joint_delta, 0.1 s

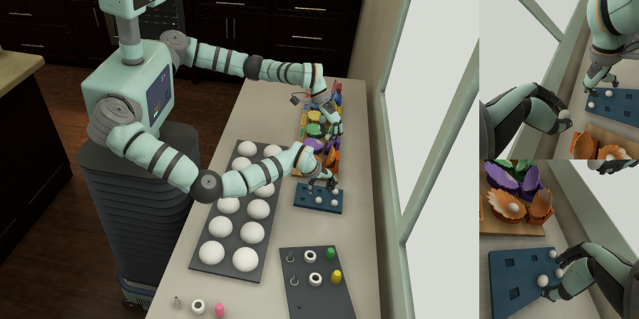R joints 65 26 -50 64 69 -67 31, 632 -62 929, 1 -3 -100, 85 52 -1, 48, tips 13 9 105, 18 69 106, 3 70 106. L joints 74 26 -39 69 78 -88 37, 634 48 1070, 4 4 -100, -83 56 -1, 15, tips 13 -24 105, 18 -53 105, 4 -52 105. Torso joints 301. Base. Camera 567 -949 1811, -17 73 -66, 98 22 -1

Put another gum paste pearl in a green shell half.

R498499499497495507497500t500500500 L500500500499500500500485t500496499i500503499m500501500 B500500500
